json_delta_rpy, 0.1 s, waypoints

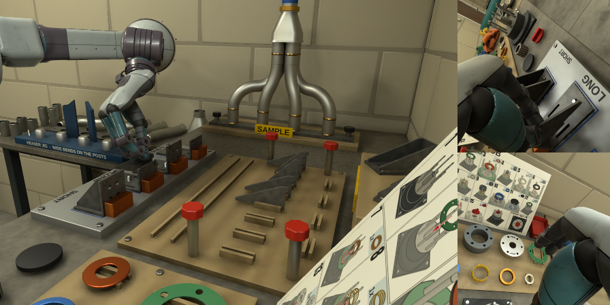R 774 -60 322, 0 0 -100, 100 -1 0, 119, tips 21 -14 152, 30 130 154, 6 130 155. L 591 360 66, 43 9 -90, -33 94 -6, 0, tips 21 -48 152, 29 -67 154, 5 -66 154. Base. Camera 1164 32 295, -66 68 -33, 71 70 2

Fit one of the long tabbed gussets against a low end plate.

{"right": {"position": {"x": -0.5, "y": -0.2, "z": -0.5}, "rotation": {"roll": 0.1, "pitch": -0.2, "yaw": -0.7}}, "left": {"position": {"x": -0.2, "y": 0.6, "z": -0.5}, "rotation": {"roll": 0.2, "pitch": 0.3, "yaw": 0.0}, "thumb": {"thumb_x": 1.3, "thumb_y": -21.1, "thumb_z": -8.0}, "index": {"index_x": 0.1, "index_y": 13.4, "index_z": -5.3}, "middle": {"middle_x": 2.0, "middle_y": 8.1, "middle_z": -3.6}}, "base": {"forward": 0.1, "left": 0.0, "turn_left": 0.0}}
